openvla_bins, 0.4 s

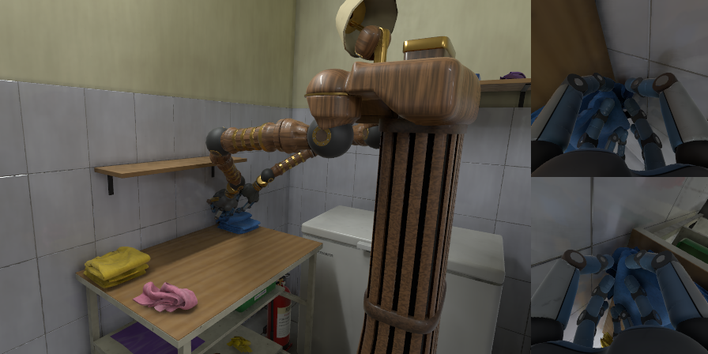R -176 179 1845, -67 66 33, 23 62 -75, 32, tips 0 -26 179, 26 0 179, 0 26 178, -26 0 179. L -261 197 1727, -43 61 67, -87 -47 -13, 33, tips 0 26 179, 26 0 179, 0 -26 179, -26 0 179. Base. Camera 592, 3 -98 -17

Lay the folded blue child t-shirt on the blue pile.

129 126 129 127 127 124 57 128 126 128 130 128 128 128 130 128 126 128 128 128 126 127 125 130 128 58 128 130 128 130 128 128 128 125 128 126 128 128 128 128 128
